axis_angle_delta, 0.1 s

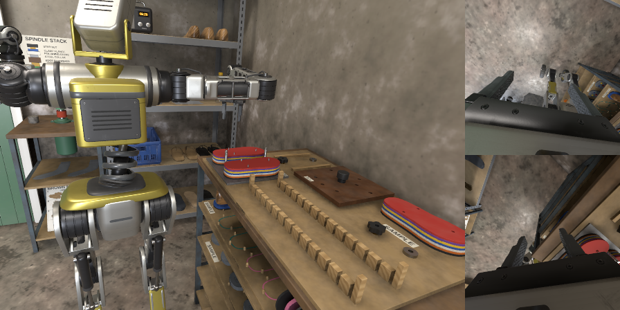R 271 -535 155, 0 0 -100, -70 -71 0, 65. L 329 271 235, 0 0 -100, 0 -100 0, 110. Base. Camera -869 34 439, 83 -43 -35, -44 -90 7

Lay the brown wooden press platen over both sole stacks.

right position: 0.1 0.0 0.0
left position: 0.1 0.0 0.0; rotation: 0.85 0.47 -0.24 0.1
base: -4.7 -0.2 4.4
